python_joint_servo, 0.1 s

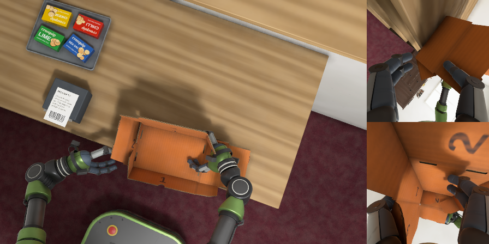R joints 2 11 57 81 -43 123, 578 -70 817, 8 69 -72, -94 -20 -29, 82, tips 0 -53 145, 12 46 144, -12 47 147. L joints 29 -9 66 108 -80 75, 440 162 835, 47 -75 -47, 57 -15 81, 62, tips 0 41 146, 12 -39 147, -12 -39 146. Torso joints 735. Base. Camera 427 -82 2309, 14 6 -99, 40 -92 0
right.servo_j([0.039, 0.197, 1.001, 1.412, -0.758, 2.154])
right.gripper.move(0.082)
right.move_thumb(0.000, -0.053, 0.145)
right.move_index(0.012, 0.046, 0.144)
right.move_middle(-0.012, 0.047, 0.147)
left.servo_j([0.503, -0.154, 1.146, 1.886, -1.393, 1.308])
left.gripper.move(0.062)
left.move_thumb(0.000, 0.041, 0.146)
left.move_index(0.012, -0.039, 0.147)
left.move_middle(-0.012, -0.039, 0.146)
torso.move(0.735)
base.move(0.000, 0.000, 0.000)

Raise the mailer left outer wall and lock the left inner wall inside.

right.servo_j([0.067, 0.244, 0.844, 1.621, -0.846, 1.903])
right.move_thumb(0.000, -0.052, 0.145)
right.move_index(0.012, 0.046, 0.147)
right.move_middle(-0.012, 0.048, 0.147)
left.servo_j([0.579, -0.168, 1.196, 1.835, -1.444, 1.363])
left.gripper.move(0.065)
left.move_thumb(0.000, 0.044, 0.146)
left.move_index(0.012, -0.038, 0.146)
left.move_middle(-0.012, -0.038, 0.146)
torso.move(0.734)
